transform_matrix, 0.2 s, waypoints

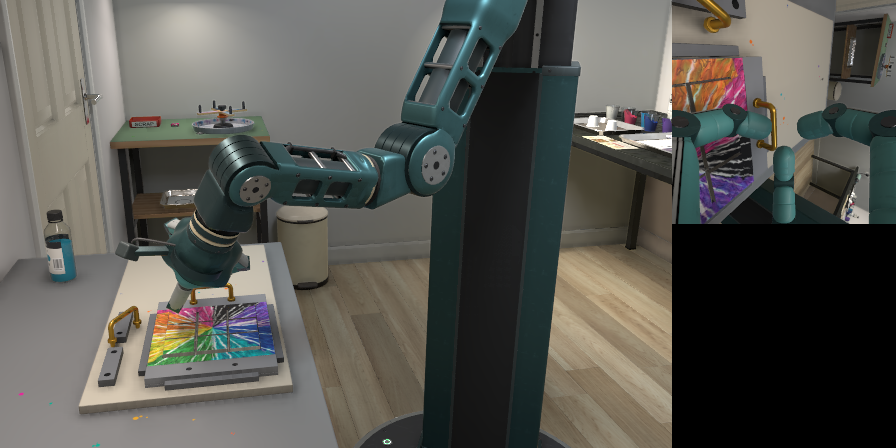R 336 -384 794, -64 -52 -57, -73 18 66, 24, tips 0 -20 137, 18 10 136, -18 10 137. Base. Camera 1083 68 1150, -90 -29 -32, -30 95 -1
matrix: 0.236 -0.734 -0.637 0.336 -0.839 0.177 -0.515 -0.384 0.491 0.656 -0.574 0.794; gripper: 0.024; thumb: 0.000 -0.020 0.137; index: 0.018 0.010 0.136; middle: -0.018 0.010 0.137
base: 0.000 0.000 0.000

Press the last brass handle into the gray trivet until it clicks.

matrix: 0.651 -0.538 -0.536 0.352 -0.721 -0.218 -0.658 -0.395 0.237 0.814 -0.530 0.799; gripper: 0.025; middle: -0.018 0.011 0.136
